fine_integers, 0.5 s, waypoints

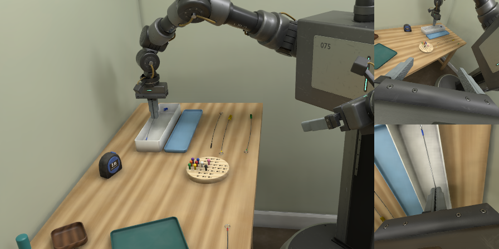R 478 -534 69, 0 0 -100, 70 -72 0, 2. L 456 200 290, -6 -88 -47, -100 5 4, 110. Camera 1101 671 650, -48 -77 -42, -82 56 -8
47847,-53412,6871,29078,11832,7,177,45593,19971,29005,15230,-15610,8764,11000

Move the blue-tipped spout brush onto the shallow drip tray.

47824,-53365,10680,29112,11808,39,512,45605,19927,29004,15242,-15603,8773,11000
